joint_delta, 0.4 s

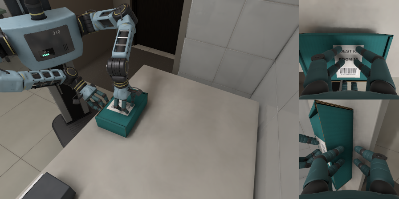R joints 97 16 -118 121 -155 65 105, 449 64 35, 69 36 -63, -56 -28 -78, 23, tips 18 -19 131, 19 20 131, -19 19 131, -19 -20 131. L joints 113 20 -122 76 -67 73 -17, 563 124 90, 7 3 -100, 45 -89 0, 31, tips 18 23 132, 19 -24 132, -19 -19 130, -19 20 131. Torso joints 581. Base. Camera 1019 -145 684, -51 47 -72, 64 76 4

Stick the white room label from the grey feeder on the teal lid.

R500500500497501497498502t500498501i500500500m500500500r500499500 L521510495587485480570494t500498499i500505499m500493503r500506502 B500500500
